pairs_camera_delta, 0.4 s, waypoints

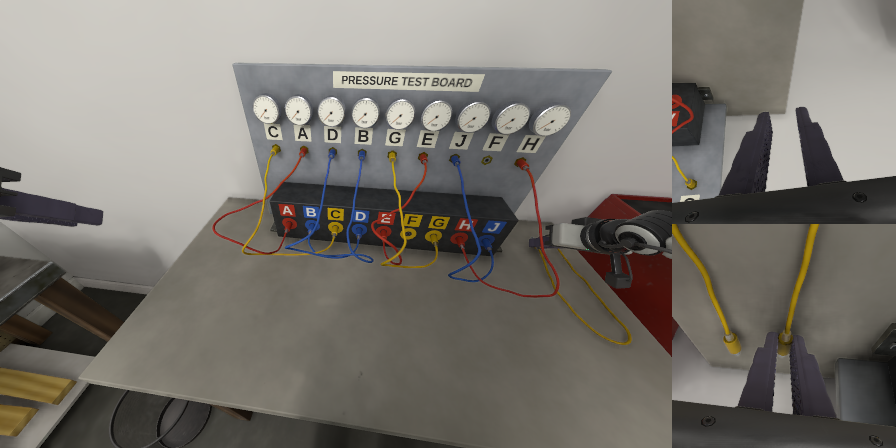R 569 55 628, 15 16 98, -97 -15 17, 14. L -394 -11 344, -4 14 99, -100 5 -5, 26. Base. Head -4 42. Camera 486, 0 -74 -67

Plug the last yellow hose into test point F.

R: position x=-31 y=+23 z=-84 rotation rx=+0.4 ry=-0.5 rz=-0.2 grip=-14 | L: position x=+0 y=+0 z=+0 rotation rx=+0.1 ry=-0.6 rz=-0.6 | base forward=+0 left=+0 turn_left=+0.0 | head pan=-0.1 tilt=+0.0
